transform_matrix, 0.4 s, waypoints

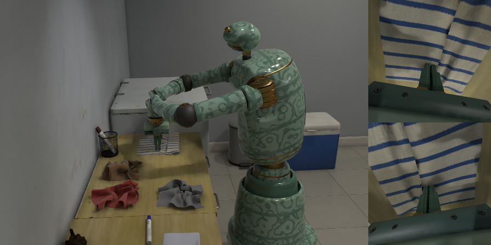R 541 -120 768, -1 -1 -100, 100 -2 -1, 2. L 547 22 766, -1 0 -100, -100 1 1, 3. Base. Camera 491 1752 1482, -4 -94 -33, -100 5 -3
right matrix: 0.017 1.000 -0.005 0.541 1.000 -0.017 -0.014 -0.120 -0.014 -0.005 -1.000 0.768; gripper: 0.002
left matrix: -0.007 -1.000 -0.011 0.547 -1.000 0.007 -0.004 0.022 0.004 0.011 -1.000 0.766; gripper: 0.003
base: 0.000 0.000 0.000

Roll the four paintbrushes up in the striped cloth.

right matrix: 0.017 1.000 -0.010 0.561 1.000 -0.017 -0.008 -0.121 -0.009 -0.010 -1.000 0.783; gripper: 0.012
left matrix: -0.014 -1.000 -0.006 0.567 -1.000 0.014 -0.005 0.026 0.006 0.006 -1.000 0.781; gripper: 0.012
